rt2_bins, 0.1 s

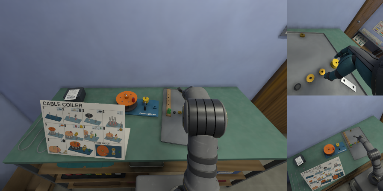R 545 -158 108, 24 9 -97, 33 -94 0, 38, tips 13 4 104, 12 74 105, 5 37 62. Base. Camera 23 157 675, 74 -1 -67, -2 -100 0

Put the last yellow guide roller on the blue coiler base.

0 124 116 122 127 132 124 133 128 128 128 128 128 128 128 128 128 128 128 128
